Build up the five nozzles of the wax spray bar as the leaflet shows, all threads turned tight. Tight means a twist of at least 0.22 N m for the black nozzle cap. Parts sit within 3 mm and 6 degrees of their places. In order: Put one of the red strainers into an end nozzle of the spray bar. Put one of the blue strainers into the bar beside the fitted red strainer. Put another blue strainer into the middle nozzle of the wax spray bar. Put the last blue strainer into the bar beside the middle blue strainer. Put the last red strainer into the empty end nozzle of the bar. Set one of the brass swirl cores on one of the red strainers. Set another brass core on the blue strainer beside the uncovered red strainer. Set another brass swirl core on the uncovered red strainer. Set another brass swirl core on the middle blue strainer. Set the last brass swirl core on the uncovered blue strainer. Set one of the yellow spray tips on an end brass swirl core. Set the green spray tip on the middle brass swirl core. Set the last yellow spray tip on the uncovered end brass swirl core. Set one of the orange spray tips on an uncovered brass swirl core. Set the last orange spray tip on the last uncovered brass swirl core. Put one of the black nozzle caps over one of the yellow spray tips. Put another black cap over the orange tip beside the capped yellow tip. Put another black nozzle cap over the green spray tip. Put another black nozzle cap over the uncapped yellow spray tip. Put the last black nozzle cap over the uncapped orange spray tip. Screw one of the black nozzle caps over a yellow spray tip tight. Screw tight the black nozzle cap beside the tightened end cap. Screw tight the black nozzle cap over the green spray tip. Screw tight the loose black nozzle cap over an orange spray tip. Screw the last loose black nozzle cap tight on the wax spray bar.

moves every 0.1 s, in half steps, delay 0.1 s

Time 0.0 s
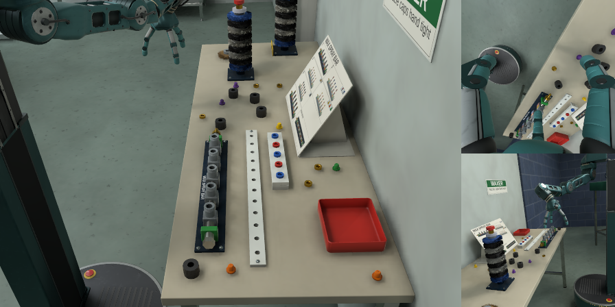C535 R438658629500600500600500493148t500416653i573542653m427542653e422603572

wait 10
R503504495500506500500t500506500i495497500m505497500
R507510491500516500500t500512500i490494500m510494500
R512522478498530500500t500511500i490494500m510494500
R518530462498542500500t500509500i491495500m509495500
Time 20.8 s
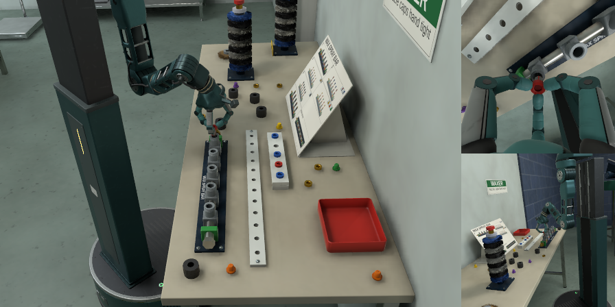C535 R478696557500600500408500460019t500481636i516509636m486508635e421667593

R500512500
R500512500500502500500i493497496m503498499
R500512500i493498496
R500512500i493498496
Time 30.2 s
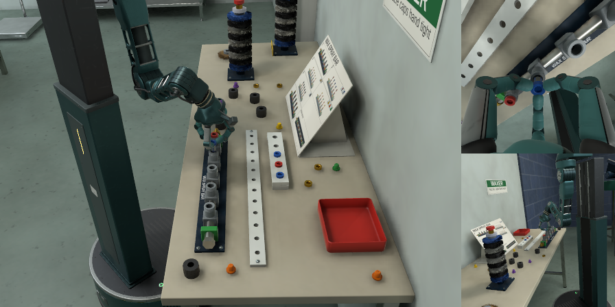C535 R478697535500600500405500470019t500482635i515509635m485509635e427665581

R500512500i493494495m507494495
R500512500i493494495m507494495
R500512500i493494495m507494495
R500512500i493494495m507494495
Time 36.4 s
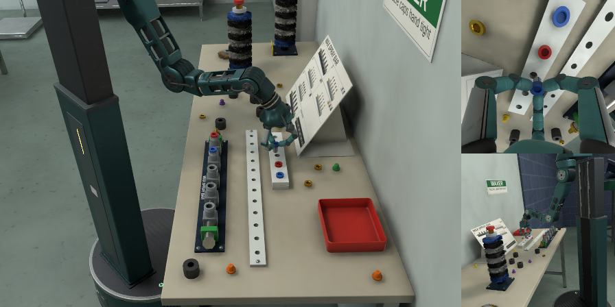C535 R526705543500600500401500514019t500481635i515509635m485509635e452657578

R407452445500502500500
R400460440
R400464438
R400468438
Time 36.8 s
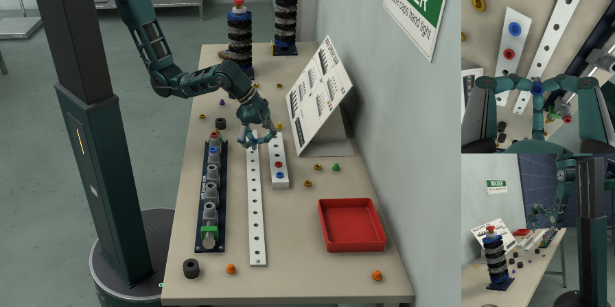C535 R507695532501600500401501515019t500481635i515509635m485509635e443660576

R400470438500502502500
R403476442
R412484446
R427498456
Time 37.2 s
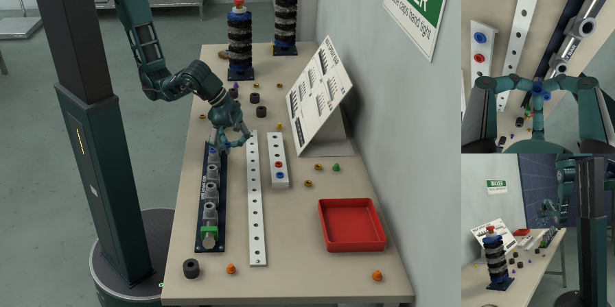C535 R487689520501600500401501515019t500481635i515509635m485509635e436661572

R448514466
R468524481
R486524492
R498516498
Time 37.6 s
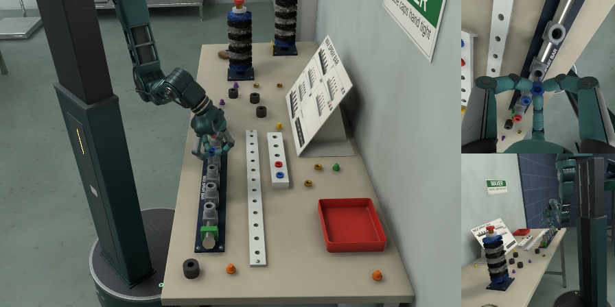C535 R477692514501600500401501515019t500481635i515509635m485509635e431661570

R502508500
hold
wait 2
Ri494495496m506495496
Ri494495496m506495496
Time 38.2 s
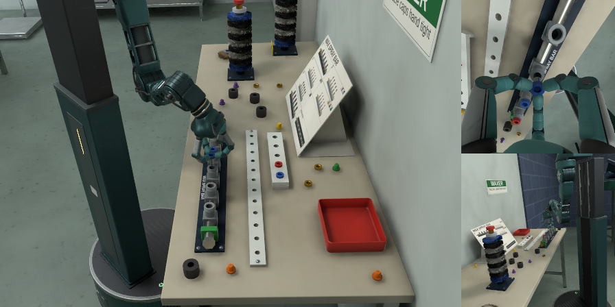C535 R477694514500600500401500515019t500481635i515509635m485509635e431662571

Rt500505498i494495496m506495496
Ri494495496m506495496
R498502502i494495495m506495495
R498508502t500505497i494495495m506495495
R500512502i494495495m506495495
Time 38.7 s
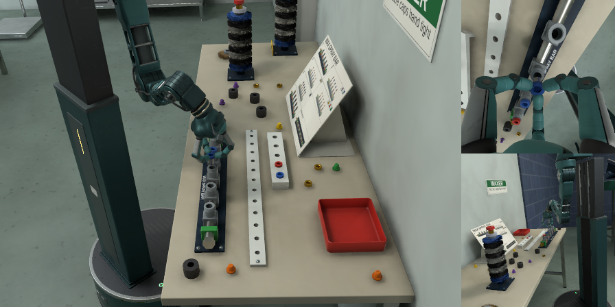C535 R477694514500600500401500515019t500481636i515509635m485509635e431662571

R500512502i494495496m506495496
R500512500i494495496m506495496
R500512500i494494496m506495496
R500512500i494494495m506495495
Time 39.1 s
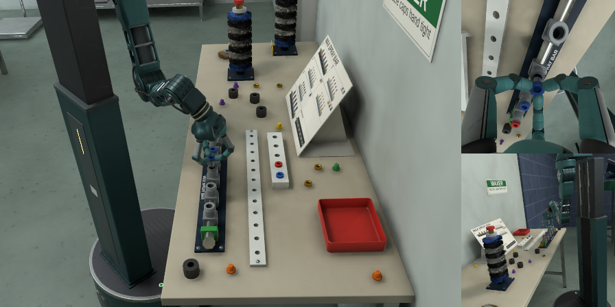C535 R477696514500600500401500515019t500481636i515509635m485509635e430662572

R500512500i494494495m506494495
R500512500i494494495m506494495
R500512500i494494496m506494496
R500510500i494494496m506494496
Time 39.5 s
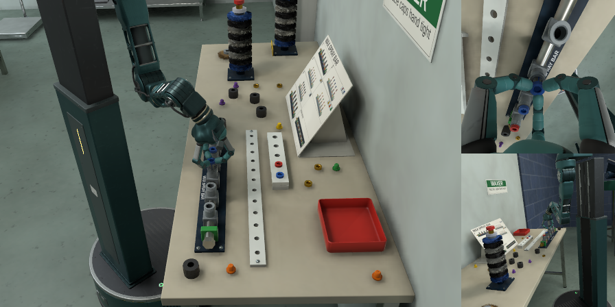C535 R477699514500600500401500515019t500481636i515509635m485509635e430662572

R500510500i494494496m506494496
R500512500i494494495m506494495
R500512500i494494495m506494495
R500512500i494494495m506494495
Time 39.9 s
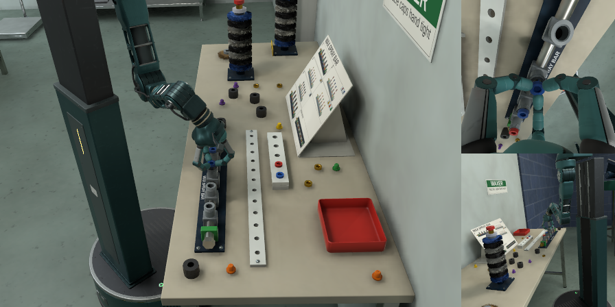C535 R477701514500600500401500515019t500481636i515509635m485509635e430663573

R498512500i494494495m506494495
R498510502i494494495m506494495
Ri494494495m506494495
Ri494494496m506494496
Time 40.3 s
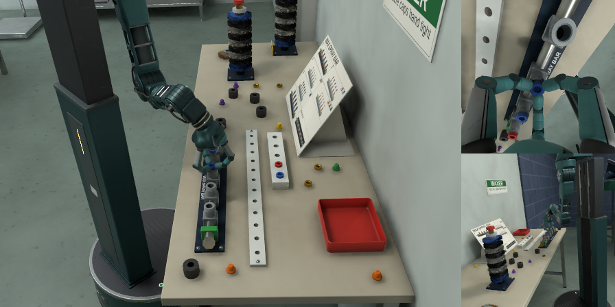C535 R477703514500600500401500515019t500481635i515509635m485509635e429663574

R500502500i494494496m506494496
Ri494494496m506494496
R500502500500504500500t500502499i497497498m503497498
R500502500500506500500t500500501i499500500m501500500
R500502500500506500500t500499500i501500500m499500500
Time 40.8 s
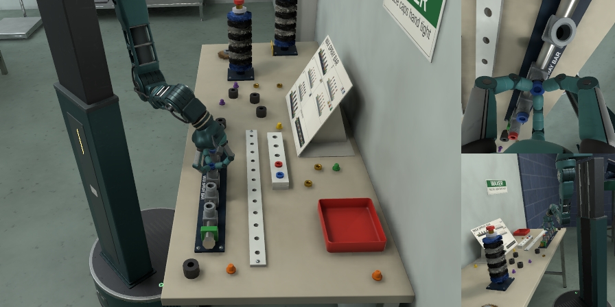C535 R477703514500600500401500517019t500481635i515509636m485509635e429663574

Rt500498500i501501500m499501500
R500502500t500497500i502501500m498501500
Rt500497500i503502500m497502500
R500492500t500495501i506503501m494503501
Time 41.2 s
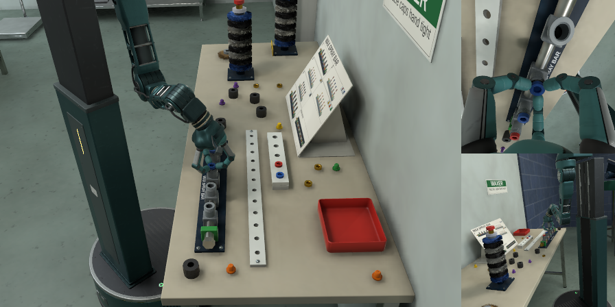C535 R477703514500600500402500519023t500479635i516509635m483510635e429663574

R500478500t500494502
R516466501500498500500t500497501
R543462503500494500500
R578472505500488500500t500501500
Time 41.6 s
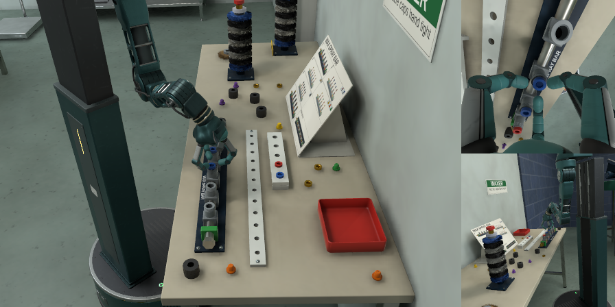C535 R479699515500600500402500518034t500473637i522512636m478513636e430663573

R609488508500482500500
R627506509500480500500
R634518510500480500500
R632526510500480500500
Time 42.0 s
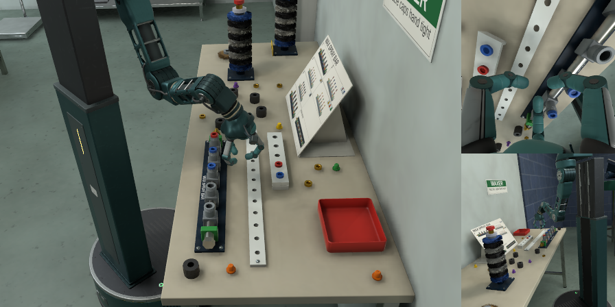C535 R501697516500600500400500506034t500474637i522513636m478513636e441658567

R621530510500480498500
R603534509500484498500
R576542505500488498500
R545542502500492498500
